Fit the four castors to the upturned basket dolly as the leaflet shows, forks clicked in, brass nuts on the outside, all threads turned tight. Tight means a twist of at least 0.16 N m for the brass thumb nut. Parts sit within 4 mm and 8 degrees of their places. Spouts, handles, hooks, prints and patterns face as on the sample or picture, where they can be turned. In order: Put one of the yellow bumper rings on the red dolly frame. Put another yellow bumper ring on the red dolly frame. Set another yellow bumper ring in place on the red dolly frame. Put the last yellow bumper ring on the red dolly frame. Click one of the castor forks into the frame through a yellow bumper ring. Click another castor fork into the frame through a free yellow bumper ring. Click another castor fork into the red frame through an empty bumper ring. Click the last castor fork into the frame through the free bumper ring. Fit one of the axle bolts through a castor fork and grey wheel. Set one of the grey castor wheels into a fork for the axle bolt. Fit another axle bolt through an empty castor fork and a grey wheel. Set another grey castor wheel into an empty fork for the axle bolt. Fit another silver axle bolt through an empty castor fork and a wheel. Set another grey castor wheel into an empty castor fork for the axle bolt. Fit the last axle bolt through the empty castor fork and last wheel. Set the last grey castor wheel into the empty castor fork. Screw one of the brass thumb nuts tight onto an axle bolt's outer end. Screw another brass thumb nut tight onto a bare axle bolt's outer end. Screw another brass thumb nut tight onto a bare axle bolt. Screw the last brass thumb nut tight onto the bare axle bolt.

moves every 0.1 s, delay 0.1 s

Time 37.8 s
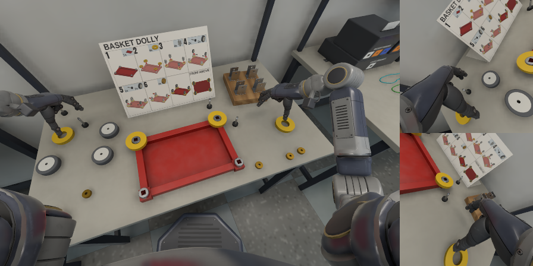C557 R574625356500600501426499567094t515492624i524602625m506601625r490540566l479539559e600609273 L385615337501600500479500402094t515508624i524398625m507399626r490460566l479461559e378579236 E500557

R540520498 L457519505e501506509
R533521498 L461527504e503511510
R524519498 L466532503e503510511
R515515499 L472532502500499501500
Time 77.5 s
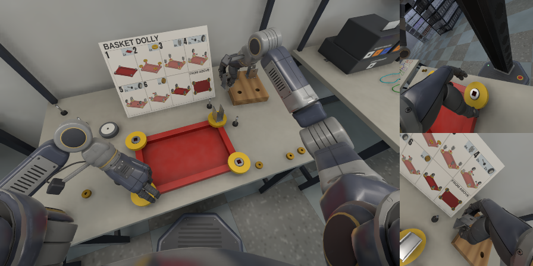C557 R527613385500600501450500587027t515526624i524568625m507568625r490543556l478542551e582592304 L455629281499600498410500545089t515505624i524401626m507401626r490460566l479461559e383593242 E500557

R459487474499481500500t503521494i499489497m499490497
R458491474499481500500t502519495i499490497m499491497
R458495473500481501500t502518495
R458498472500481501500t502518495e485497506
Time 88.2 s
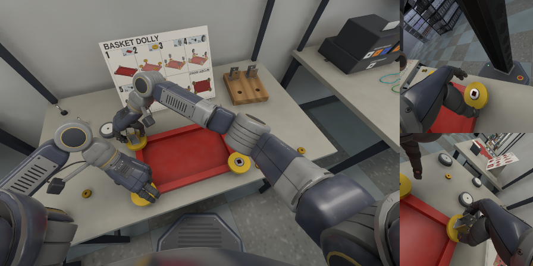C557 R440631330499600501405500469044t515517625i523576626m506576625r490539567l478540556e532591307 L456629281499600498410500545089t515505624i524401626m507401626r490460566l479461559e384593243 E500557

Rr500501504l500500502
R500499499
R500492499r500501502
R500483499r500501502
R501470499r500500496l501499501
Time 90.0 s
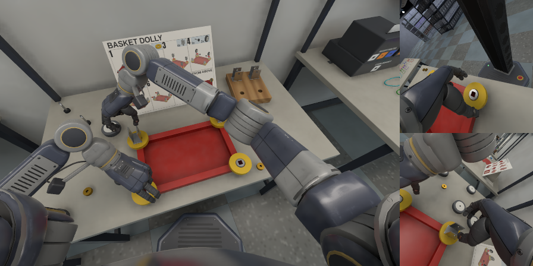C557 R440613329500600501405500468044t515518625i523576626m506576625r490540567l479539560e532582310 L456629281499600498410500545089t515505624i524401626m507401626r490460566l479461559e384593244 E500557

B505474560
B505473563
B504475560
B504479551
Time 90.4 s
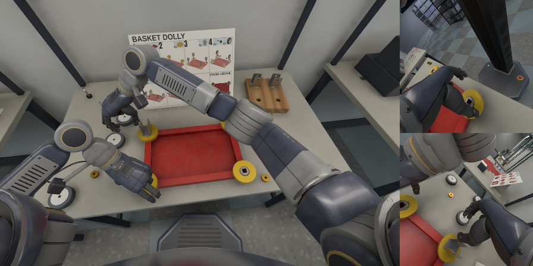C557 R440612330500600501405500468044t515518625i523576626m506576625r490540567l479539560e532582309 L456629281499600498410500545089t515505624i524401626m507401626r490460566l479461559e382593246 E500557

B503485537
B501492520
hold
hold
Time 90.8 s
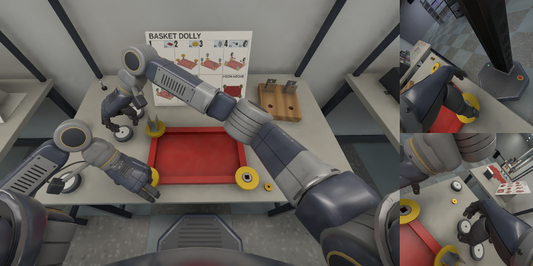C557 R439613329500600501405500468044t515518625i523576626m506576625r490540567l479539560e530582310 L455629281499600498410500544089t515505624i524401626m507401626r490460566l479461559e383593243 E500557

hold
hold
hold
R507498501500502500500t500498500i500502500m500502500
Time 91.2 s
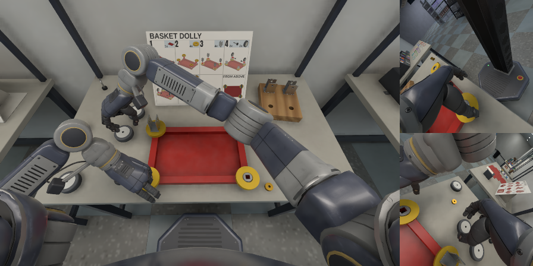C557 R440613329500600501405500468044t515518625i523576626m506576625r490540567l479539560e531582310 L456629281499600498410500545089t515505624i524401626m507401626r490460566l479461559e384593243 E500557

R513497504500504500500
R523496508500508500500t500498500
R533495512500511500500
R543493516500514500500
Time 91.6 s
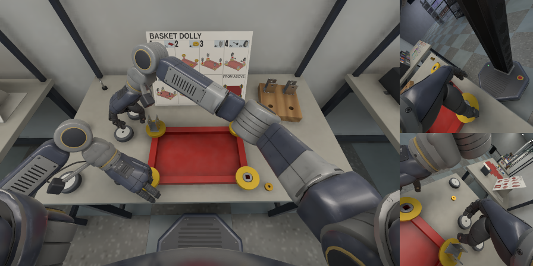C557 R447611332500600501403500477047t515516625i523578626m507578625r490540567l479539560e537584311 L456629281499600498410500545089t515505624i524401626m507401626r490460566l479461559e384593243 E500557

R549492519500517500500
R550492519500517500500e541508499
R550492519500517500500e539506497
R550492519500517500500e536506495
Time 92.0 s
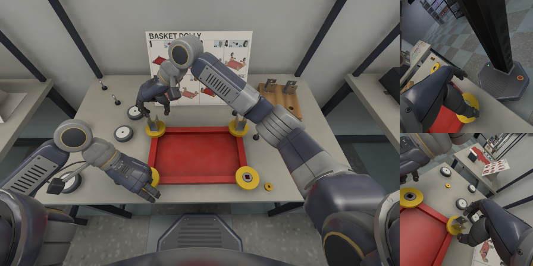C557 R467608341500600501400500501047t515516625i523578626m507578625r490540567l479539560e553589311 L456629281499600498410500545089t515505624i524401626m507401626r490460566l479461559e384593243 E500557

R549492519500517500500e533506493
R549494520500517500500e531505492
R550496520499517500500
R551497520499517499500
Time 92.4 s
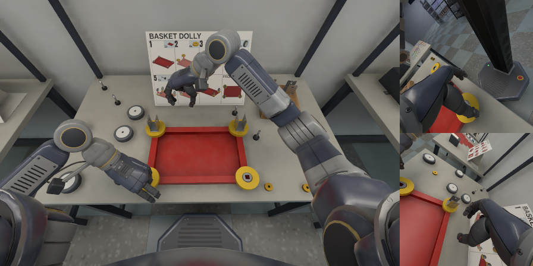C557 R489606350499600501404499528047t515516625i523578626m507578625r490540567l479539560e569592308 L455629281499600498410500545089t515505624i524401626m507401626r490460566l479461559e384593242 E500557

R550498519500517499500
R550499519500517500500
R550499519500517500500
R550499520500517500500e522500489
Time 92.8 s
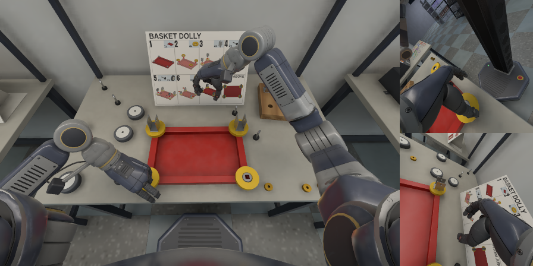C557 R511605359499600500414499552047t515516625i523578626m507578625r490540567l479539560e580595303 L455629281499600498410500545089t515505624i524401626m507401626r490460566l479461559e383593242 E500557

R550500520500517499500
R550500520500517499500
R550499520500517500500
R550499519500517500500
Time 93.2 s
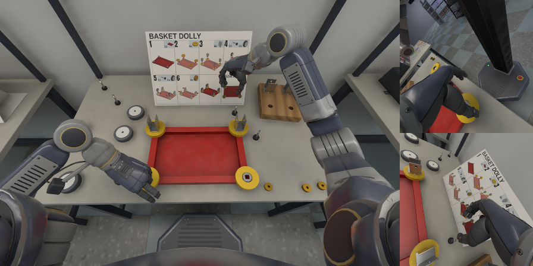C557 R532605368500600500431500572047t515516625i523578626m507578625r490540567l479539560e588595298 L455629281499600498410500545089t515505624i524401626m507401626r490460566l479461559e383593242 E500557

R550500519500517500500
R549501520501517500500e513495494
R549503520501517499500
R549506519500518499500
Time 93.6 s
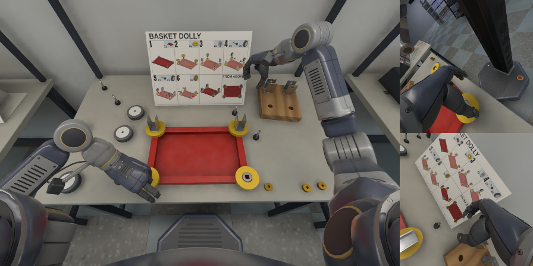C557 R554606377500600500452500587047t515516625i523578626m507578625r490540567l479539560e594594295 L455629281499600498410500545089t515505624i524401626m507401626r490460566l479461559e383593242 E500557

R548508519500518500500
R548510519500517500500
R549510519500517500500
R549510519501517499500e505492501
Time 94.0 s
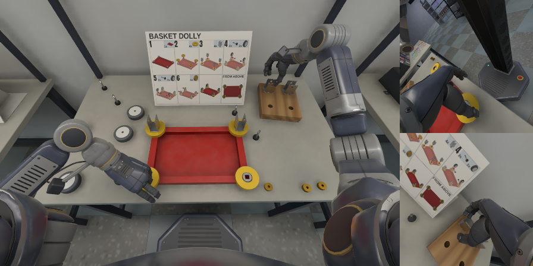C557 R576610386499600499476500597047t515516625i523578626m507578625r490540567l479539560e597593293 L455629281499600498410500545089t515505624i524401626m507401626r490460566l479461559e383593242 E500557

R548511519501517499500e505490503
R545512518501516500500
R542512517500515500500
R533513513500512499500
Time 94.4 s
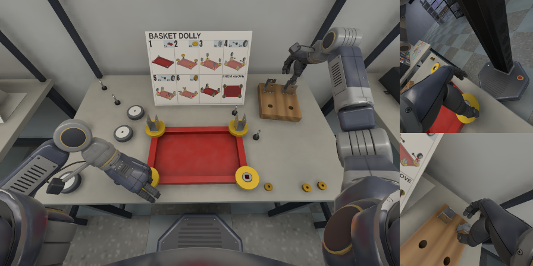C557 R594614394499600500498500600047t515516625i523578626m507578625r490540567l479539560e598589294 L455629281499600498410500544089t515505624i524401626m507401626r490460566l479461559e383593243 E500557

R522514509501509499500
R511512504
R504508501
R500504499500500500500
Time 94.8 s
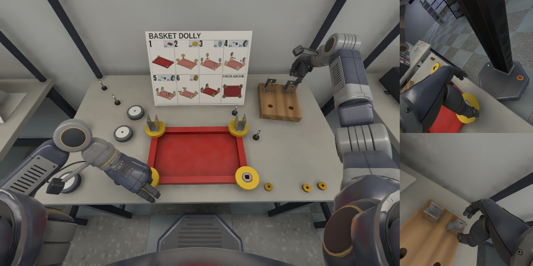C557 R605621398500600500512500599047t515516625i523578626m507578625r490540567l479539560e597587296 L455629281499600498410500545089t515505624i524401626m507401626r490460566l479461559e383593242 E500557

hold
R499499499
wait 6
R499499499
R498499499
hold
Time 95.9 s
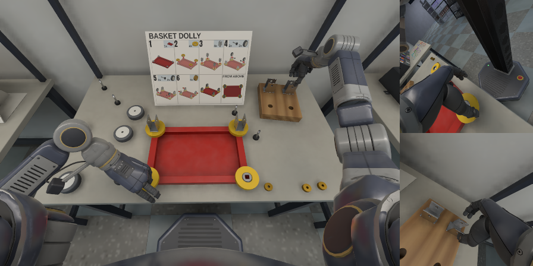C557 R605621398500600500512500599047t515516625i523578626m507578625r490540567l479539560e597587297 L455629281499600498410500545089t515505624i524401626m507401626r490460566l479461559e383593242 E500557

hold
hold
R500503499
R500506499
R499511498
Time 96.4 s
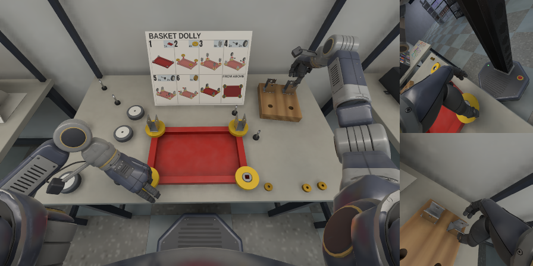C557 R605622398500600500512500599047t515516625i523578626m507578625r490540567l479539560e597587297 L455629281499600498410500545089t515505624i524401626m507401626r490460566l479461559e383593243 E500557

R499516498
R499518498
R499517499500501499500
R499513499
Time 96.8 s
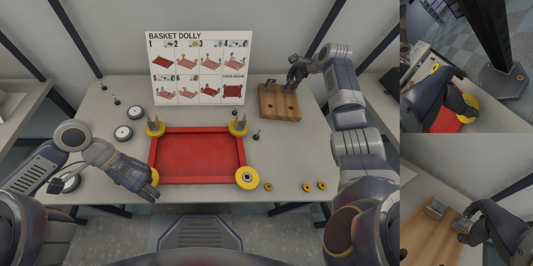C557 R604628398500600500512500599047t515516625i523578626m507578625r490540567l479539560e596590296 L455629281499600498410500545089t515505624i524401626m507401626r490460566l479461559e383593242 E500557

R499508499
R500504498
hold
hold
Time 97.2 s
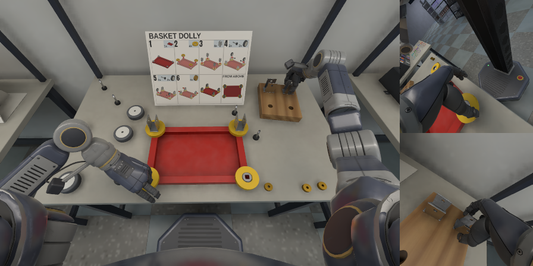C557 R604633398500600500513500599047t515516625i523578626m507578625r490540567l479539560e595592295 L455629281499600498410500545089t515505624i524401626m507401626r490460566l479461559e383593242 E500557

Rt500505500i500495500m500496500
Rt500512500i500488500m500488500
Rt501513498i500494499m500494499r500500499l500500499
Rt503530491i499486496m499486495r500500497l500500498
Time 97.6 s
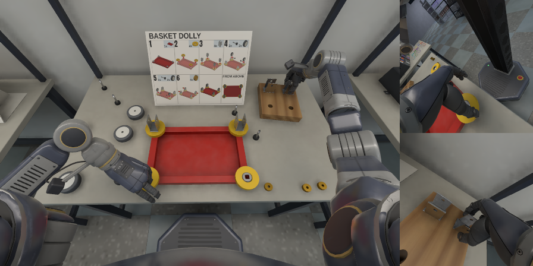C557 R604633398500600500513500599039t515520625i523573626m507574626r490540566l479539560e595592295 L455629281499600498410500545089t515505624i524401626m507401626r490460566l479461559e383593243 E500557

Rt505544480i498478493m499480491l501500497
Rt505545477i497474491m499477490r500500497
Rr500500497l501501497
Rr500500497
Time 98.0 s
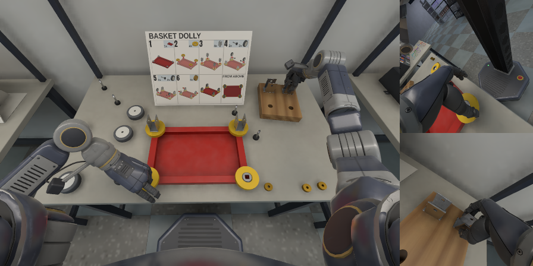C557 R604633398500600500513500599026t516527624i524569625m506568624r490540564l479539557e595592295 L455629281499600498410500545089t515505624i524401626m507401626r490460566l479461559e383593243 E500557

Rt503541480i498476492m499480492r500500497l500500498
Rt502536484i498480494m499483494r500500497l500500498
Rt501530488i499484495m499486495l500500498
R500498499t501524492i498487497m499489496r500501497l500501498 L500499499
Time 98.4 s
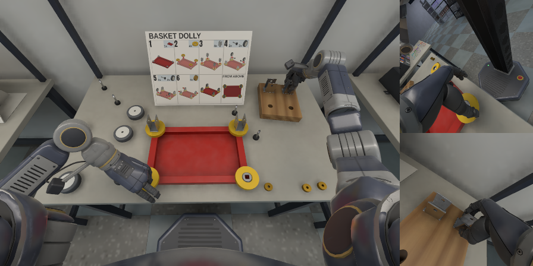C557 R604633398500600500513500599026t516528624i524569625m507569624r490540560l479539554e595592295 L455629281499600498410500545089t515505624i524401626m507401626r490460566l479461559e383593242 E500557

R500496499t501519494i499489497m499491497l500501498 L499495501500498500500
R500492499t500517495i499490498r500501498 L498490504500496500500
R499485499501499500500t500516496m500492498r500501498l500501499 L497482508500492500500
R497479498t501519494i499489497m500491497l500501499 L495473512500489500500
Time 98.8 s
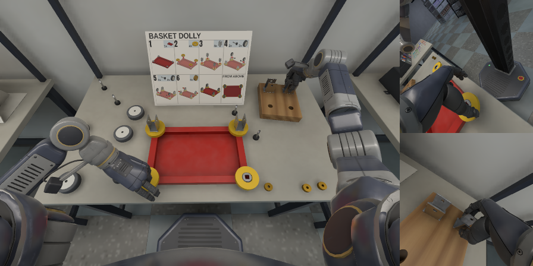C557 R604632398500600500513500599028t515527624i524569625m506569625r490541558l478541552e595592295 L455627282499600498409500542089t515505624i524401626m507401626r490460566l479461559e383593243 E500557

R491474493500497500500t502526491i498487496m500488496r500501499e507493499 L494464516501486500500
R485471488500495500500t503528490i498486496m499487495r500501499 L493459519501483500500
R477471483500492500500t504531488i498484495m499485494 L493458520500482500500e491477513
R469473478500489500500t504533487i498483495 L493459521500482500500e490473513
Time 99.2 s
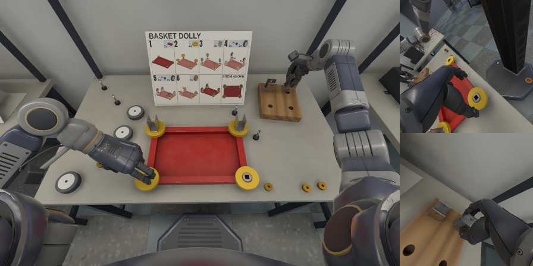C557 R601621395501600500508499600027t514526624i523569625m506569625r490542556l478542551e598590294 L453612289500600499402500522089t515505624i524401626m507401626r490460566l479461559e380588246 E500557

R465473475500487500500 L492463524500482500500
R463474473499486500500 L491470529500482500500
R462474473499486501500t504530489i498484496m500486495 L489480535500482500500
R462475473499486501500t503527490i498486496m500487495 L487489540501482500500e498486512
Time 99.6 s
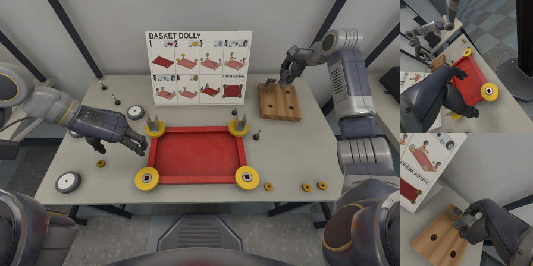C557 R586610385501600501490499600027t514527624i523569625m506569625r490543556l478542551e600593290 L449596301500600499400500495089t515505624i524401626m507401626r490460566l479461559e377577251 E500557

R461479472500486500500t503525492m500488496 L486497543501482500500e499490511
R459484471500486500500t503522493i499488497m499490497 L486503544501482500500e501494513
R458490471499486501500t503521494i499489497 L486508544501482501500e502497514
R458495470499486501500t503519494i499490497m499491497 L487511542501482501500e503500514
